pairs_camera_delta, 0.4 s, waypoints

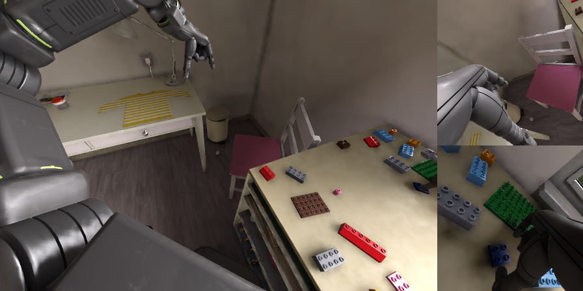R 694 134 484, 1 66 75, 95 -23 19, 33, tips 13 8 92, 13 70 92, 5 37 62, -8 34 55, -18 33 50. L -54 -217 417, 0 66 75, -71 53 -46, 61, tips 13 11 103, 13 -89 104, 5 -36 63, -8 -34 56, -18 -33 50. Base. Head 23 48. Camera 1289, 0 -66 -75

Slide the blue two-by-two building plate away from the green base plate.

R: position x=+1 y=+10 z=+14 rotation rx=+0.0 ry=-0.1 rz=+0.7 grip=-12 thumb thumb_x=+1 thumb_y=+9 thumb_z=-1 index index_x=+1 index_y=-9 index_z=-1 middle middle_x=+0 middle_y=+0 middle_z=+0 ring ring_x=+0 ring_y=+0 ring_z=+0 little little_x=+0 little_y=+0 little_z=+0 | L: position x=+0 y=+0 z=+0 grip=+1 thumb thumb_x=+0 thumb_y=+0 thumb_z=+0 index index_x=+1 index_y=+0 index_z=+0 middle middle_x=+0 middle_y=+0 middle_z=+1 ring ring_x=+0 ring_y=+0 ring_z=+1 little little_x=+0 little_y=+0 little_z=+1 | base forward=+0 left=+0 turn_left=+0.0
